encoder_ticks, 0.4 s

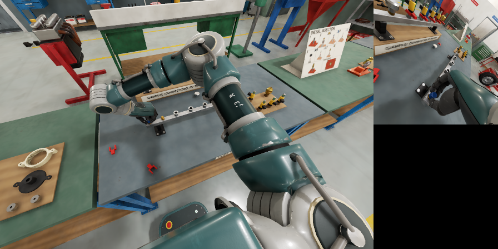R joints 101 7 -112 88 85 -104 154, 525 0 96, 1 -1 -100, 23 -97 1, 9, tips 14 32 124, 25 59 126, 6 54 124, -10 43 56, -22 42 51. Torso joints 719. Base. Camera 122 -29 552, 55 -22 -80, -37 -93 0
3192,2130,776,3052,3018,861,3806,9,14,32,124,25,59,126,6,54,124,-10,43,56,-22,42,51,719,0,0,2048

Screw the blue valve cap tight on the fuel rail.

3245,2228,730,3253,2813,1057,3496,28,14,26,124,24,67,125,6,70,125,-10,42,60,-21,40,56,720,0,0,2048
